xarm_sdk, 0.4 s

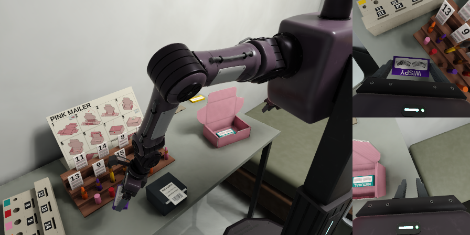R 401 -229 901, 53 -2 -85, -4 -100 0, 26. L 210 628 909, 22 44 -87, 89 -46 -1, 98. Base. Camera -391 720 1606, 74 -38 -55, -46 -89 -1
right.set_servo_cartesian([400.5, -228.9, 900.9, 179.9, -31.7, -2.0])
right.set_gripper_position(200)
left.set_servo_cartesian([210.4, 628.4, 909.0, -179.7, -29.4, 62.7])
left.set_gripper_position(759)
base.move(0.0, 0.0, 0.0)

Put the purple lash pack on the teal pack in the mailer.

right.set_servo_cartesian([400.5, -228.8, 900.9, 179.9, -31.8, -2.1])
left.set_servo_cartesian([258.8, 530.8, 913.8, -180.3, -29.5, 47.1])
left.set_gripper_position(750)
